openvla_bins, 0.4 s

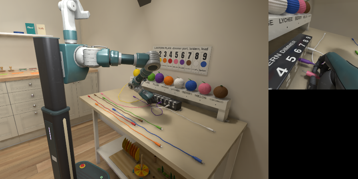R 152 113 1117, 43 80 41, 61 8 -79, 0, tips 18 36 106, 19 58 108, 6 45 63, -10 43 56, -22 41 51. Base. Camera 442, 2 -96 -29

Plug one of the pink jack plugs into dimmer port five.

131 128 131 128 128 128 0 128 128 128 128 128 128 128 128 128 128 128 128 128 128 128 128 128 128
